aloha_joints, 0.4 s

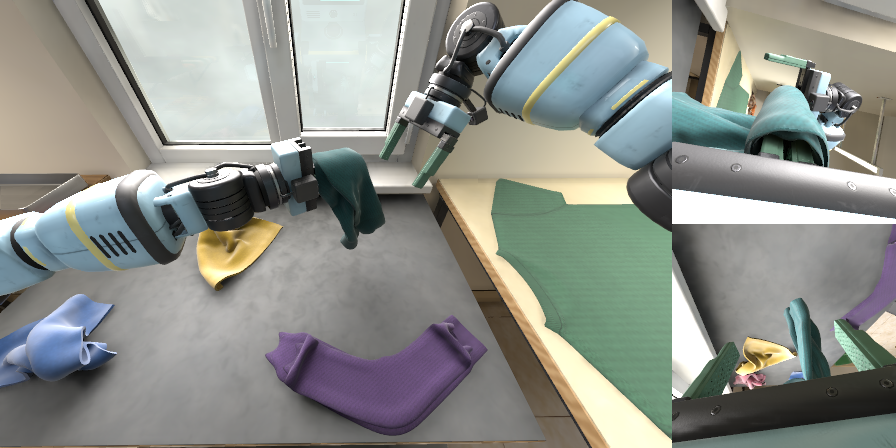R joints 139 21 -89 50 -58 97 103, 643 -130 390, -16 40 -90, -93 -37 0, 108. L joints 118 39 -84 108 5 -8 -12, 604 -20 416, 48 -88 2, -1 1 100, 4. Torso joints 256. Base. Head 0 43. Camera 242 0 608, 73 0 -68, 0 -100 0
[2.056, 0.679, -1.469, 1.888, 0.091, -0.138, -0.201, 0.04, 2.429, 0.359, -1.559, 0.881, -1.018, 1.689, 1.798, 0.98, 0.256, 0.000, 0.000, 0.000, -0.001, 0.750]

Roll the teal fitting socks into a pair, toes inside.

[2.036, 0.672, -1.408, 1.883, 0.234, -0.133, -0.058, 0.00, 2.429, 0.359, -1.559, 0.881, -1.018, 1.689, 1.798, 0.98, 0.256, 0.000, 0.000, 0.000, 0.000, 0.751]
